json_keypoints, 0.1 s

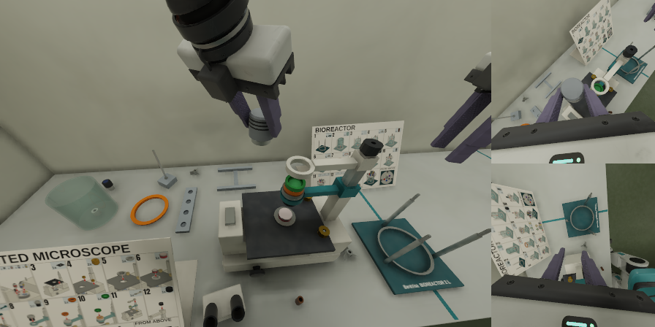R 450 -420 1152, 0 0 -100, -98 19 0, 42. L 440 -17 1208, 45 -30 -84, -55 -83 0, 50. Base. Head 2 42. Camera 154 3 1364, 74 3 -67, 4 -100 0
{"right": {"points": [450.0, -420.2, 1272.3, 480.4, -426.2, 1152.3, 419.7, -414.2, 1152.3]}, "left": {"points": [386.1, 19.7, 1308.4, 421.1, -46.1, 1208.0, 459.9, 12.4, 1207.8]}, "base": [0.0, 0.0, 0.000], "head": [0.038, 0.735]}

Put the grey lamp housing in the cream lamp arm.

{"right": {"points": [449.7, -420.5, 1272.3, 480.1, -426.5, 1152.3, 419.4, -414.5, 1152.3]}, "left": {"points": [368.0, -23.1, 1306.6, 402.6, -89.5, 1207.9, 440.2, -40.6, 1207.5]}, "base": [0.1, 0.0, 0.000]}
